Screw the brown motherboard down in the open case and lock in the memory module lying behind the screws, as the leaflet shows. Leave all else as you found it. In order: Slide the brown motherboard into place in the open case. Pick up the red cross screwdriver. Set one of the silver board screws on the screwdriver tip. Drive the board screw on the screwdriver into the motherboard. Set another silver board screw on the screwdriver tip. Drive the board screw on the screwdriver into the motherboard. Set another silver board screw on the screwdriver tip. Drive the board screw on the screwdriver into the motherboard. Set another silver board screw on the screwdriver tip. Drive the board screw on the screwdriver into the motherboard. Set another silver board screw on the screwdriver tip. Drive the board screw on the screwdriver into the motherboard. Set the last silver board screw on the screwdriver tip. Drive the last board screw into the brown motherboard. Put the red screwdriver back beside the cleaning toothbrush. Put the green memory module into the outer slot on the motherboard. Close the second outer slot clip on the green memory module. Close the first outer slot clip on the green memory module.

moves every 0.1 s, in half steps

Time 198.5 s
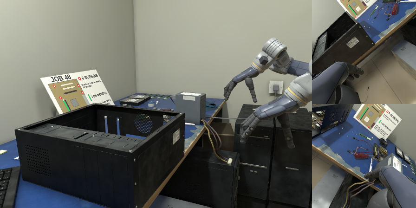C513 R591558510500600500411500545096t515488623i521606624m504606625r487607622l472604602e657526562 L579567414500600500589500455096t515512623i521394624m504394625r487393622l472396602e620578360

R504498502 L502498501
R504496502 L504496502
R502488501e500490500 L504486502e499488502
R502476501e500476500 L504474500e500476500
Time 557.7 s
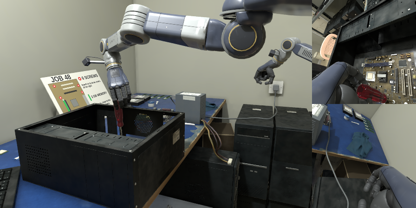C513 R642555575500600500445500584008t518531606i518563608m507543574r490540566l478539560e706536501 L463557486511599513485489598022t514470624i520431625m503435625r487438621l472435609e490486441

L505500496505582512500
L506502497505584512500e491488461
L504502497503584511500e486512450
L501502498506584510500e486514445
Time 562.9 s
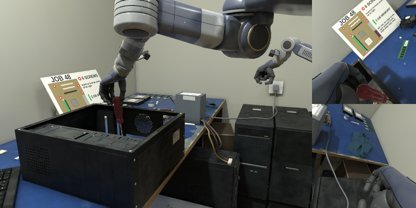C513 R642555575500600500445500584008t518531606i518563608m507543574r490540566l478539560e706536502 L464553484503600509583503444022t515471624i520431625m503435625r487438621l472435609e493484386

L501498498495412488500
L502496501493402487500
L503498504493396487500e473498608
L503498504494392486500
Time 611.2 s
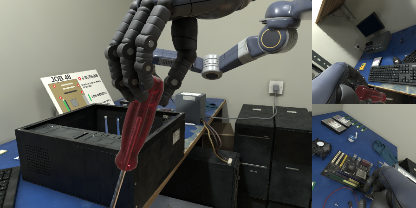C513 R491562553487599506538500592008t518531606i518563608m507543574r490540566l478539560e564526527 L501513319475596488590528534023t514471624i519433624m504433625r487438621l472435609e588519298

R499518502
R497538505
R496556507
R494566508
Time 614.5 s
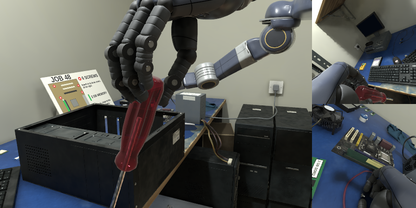C513 R485604557488599506540500591007t518531606i518563608m507543574r490540566l478539560e555534512 L501513319475596488590528534023t514471624i519433624m504433625r487438621l472435609e588519298

hold
Ri501495500
Rt500502500i500495500
R504502502i500495500
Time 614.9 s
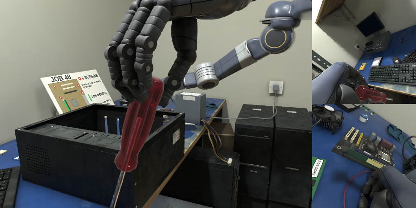C513 R485604556488599506540500591000t517536606i518557608m507543574r490540566l478539560e555534512 L501513319475596488590528534023t514471624i519433624m504433625r487438621l472435609e588519298

Rt500501500i500495500
Rt500502500i500495500
Rt500503500
R504504500i500498500
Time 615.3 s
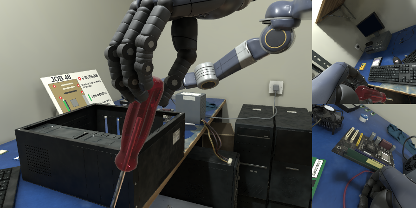C513 R485604557488599506540500591000t517538606i519552608m507543574r490540566l478539560e555534512 L501513319475596488590528534023t514471624i519433624m504433625r487438621l472435609e588519298

Rt500504500
R504502500t500499500
Rt501501499i501497499m500500499r500500499l501500499
Rt501502499i501496498m500500497r500500497l501500497
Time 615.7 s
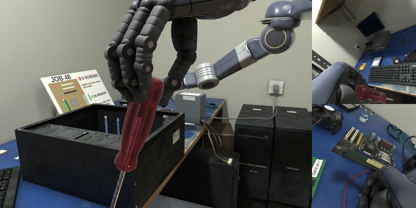C513 R485604557488599506540500591000t518538606i520551607m507543573r490540565l479539559e555534512 L501513319475596488590528534023t514471624i519433624m504433625r487438621l472435609e588519298

hold
Rm500500497r500500497l501500497
Rm500500497r500500497l501501497
hold
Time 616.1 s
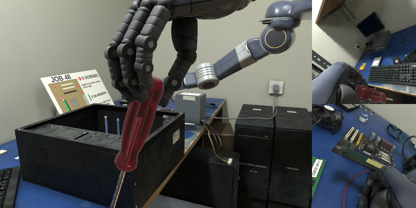C513 R485604557488599506540500591000t518538606i520551607m507543569r490540561l479540555e555534512 L501513319475596488590528534023t514471624i519433624m504433625r487438621l472435609e588519298

Rm500500497r500500497l500500498
Rm500500497r500501498l500501498
R502496501
R502490501
R502484501m500501499r500501499l500501499
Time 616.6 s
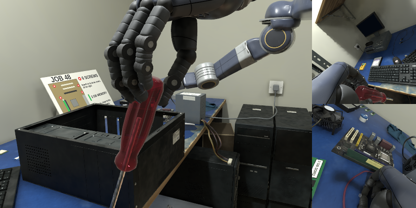C513 R485603557488599506540500591000t518538606i520551608m507543566r490541559l479541553e555534513 L501513319475596488590528534023t514471624i519433624m504433625r487438621l472435609e588519298

R504482500t500502499i500498499m500501500
R504478500m500501501r500501501l500500501
R504472500m500500502
R502464501r500500502 Lt506462482i501522492
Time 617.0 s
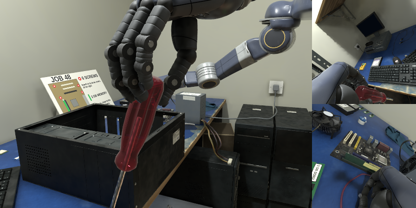C513 R485599557488599506540500591000t518538606i519551608m507544566r490542559l478541553e557533515 L501513319475596488590528534023t514471624i519433624m504433625r487438621l472435609e588519298

R502458501
R504466500
R503484499
R502496501
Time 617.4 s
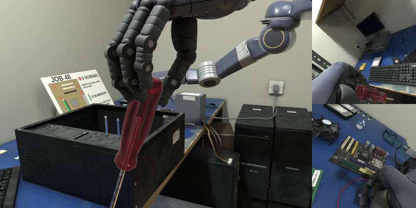C513 R485592556488599506540500591000t518538606i519551608m507544567r490542560l478541554e558532517 L501513319475596488590528534023t515471624i522434624m504433625r487438621l472435609e588519298

hold
hold
R506490488489490499500 L505496525498512499500
R514482473477480497500 L508492554498524499500
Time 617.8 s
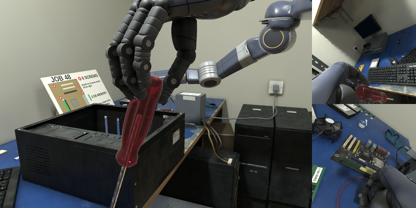C513 R486591554488599500536505593000t518538606i519551608m507544567r490542560l478541554e559533518 L501513322475596489592527528023t515471624i522434624m504433625r487438621l472435609e588519298

R519478467469474495500 L511490578497534496500
R519476463465470493500 L512488594496542495500e469484499
R516474461463468492500 L512488603496546495500e464480499
R517474459463466492500 L510488607496548495500e453480503
